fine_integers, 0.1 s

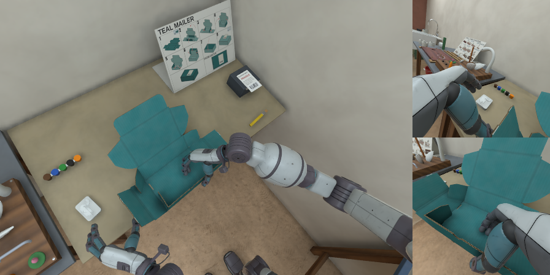R 573 -59 34, -29 38 -88, 94 27 -20, 67, tips 22 11 153, 30 99 154, 8 99 152. L 590 275 106, 76 -25 -60, -44 -88 -18, 105, tips 21 4 153, 29 -121 155, 6 -121 155. Base. Camera 456 173 950, 22 -37 -90, -62 -76 16
57270,-5870,3369,-16459,-20779,-1630,6702,2218,1142,15298,2987,9902,15448,773,9866,15182,58951,27501,10611,26720,-7475,13760,10465,2083,415,15327,2948,-12062,15472,600,-12118,15452,0,0,0

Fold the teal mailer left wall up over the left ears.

56801,-5955,2055,-16394,-20468,-1219,6655,2096,1381,15314,2983,9841,15452,569,9959,15411,60054,26041,10974,26039,-6013,12538,10548,2283,515,15327,2944,-11984,15467,602,-12128,15454,5,-17,0
